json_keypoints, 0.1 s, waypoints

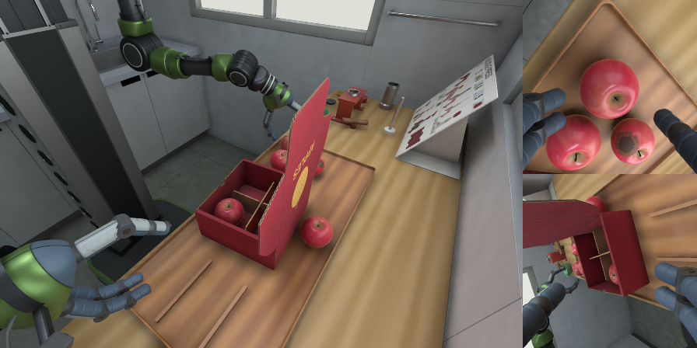R 573 -267 221, 24 77 -59, -17 -56 -81, 79, tips 0 -49 146, 12 47 147, -12 47 146. L 537 307 96, 33 6 -94, 81 50 32, 78, tips 0 48 145, 12 -47 147, -12 -47 147. Base. Camera 787 -344 528, -35 66 -67, 88 47 1
{"right": {"points": [544.3, -360.1, 291.5, 582.0, -239.8, 261.1, 565.0, -295.0, 181.2], "thumb": [0.0, -48.6, 145.9], "index": [11.5, 46.9, 146.6], "middle": [-11.5, 47.5, 146.2]}, "left": {"points": [496.9, 299.4, 209.4, 576.3, 331.0, 112.0, 497.4, 282.1, 80.9], "thumb": [0.0, 48.2, 145.2], "index": [11.5, -46.7, 146.8], "middle": [-11.5, -46.9, 146.7]}, "base": [0.0, 0.0, 0.000]}

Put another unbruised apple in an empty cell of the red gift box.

{"right": {"points": [545.5, -361.4, 290.8, 581.6, -240.2, 261.1, 565.0, -295.6, 180.6], "thumb": [0.0, -48.5, 146.0], "index": [11.5, 46.5, 146.7]}, "left": {"points": [507.5, 303.5, 175.7, 586.9, 335.2, 78.2, 507.6, 285.9, 47.2], "thumb": [0.0, 47.9, 145.2], "index": [11.5, -46.5, 146.8], "middle": [-11.5, -47.6, 146.7]}}
